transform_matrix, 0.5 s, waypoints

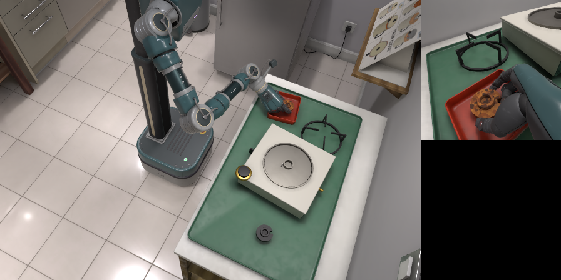R 551 25 31, 52 45 -72, 69 -72 4, 33, tips 16 13 125, 15 79 126, 6 45 63, -10 43 56, -22 42 51. Base. Camera 610 -937 1216, -20 48 -85, 90 43 3
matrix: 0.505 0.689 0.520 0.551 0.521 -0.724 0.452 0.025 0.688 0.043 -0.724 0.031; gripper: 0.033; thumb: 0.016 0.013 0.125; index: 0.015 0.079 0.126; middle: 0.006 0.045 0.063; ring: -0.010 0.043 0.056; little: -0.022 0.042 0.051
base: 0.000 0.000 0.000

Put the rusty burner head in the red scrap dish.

matrix: 0.506 0.689 0.520 0.551 0.521 -0.724 0.452 0.025 0.688 0.042 -0.725 0.032; gripper: 0.041; thumb: 0.015 0.006 0.125; index: 0.015 0.085 0.126; middle: 0.006 0.044 0.065; ring: -0.010 0.043 0.057; little: -0.022 0.042 0.050
